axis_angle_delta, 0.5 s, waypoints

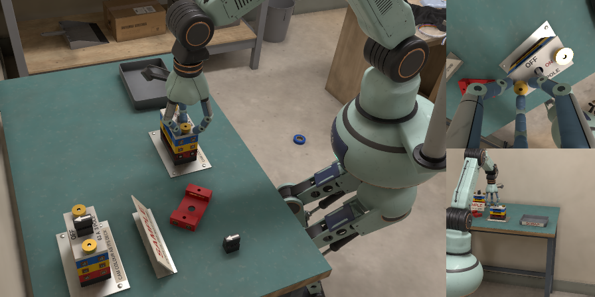R 490 203 114, 0 -1 -100, -76 -65 1, 31, tips 0 -24 147, 21 11 147, -20 12 147. Camera 505 1014 796, -9 -73 -68, -100 5 9

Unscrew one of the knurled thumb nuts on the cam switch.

position: 0.0 0.0 0.0; rotation: -0.07 -0.03 1.00 0.2; gripper: 0.6; thumb: 0.0 0.9 -0.1; index: -1.0 -0.5 -0.2; middle: 1.0 -0.6 -0.3
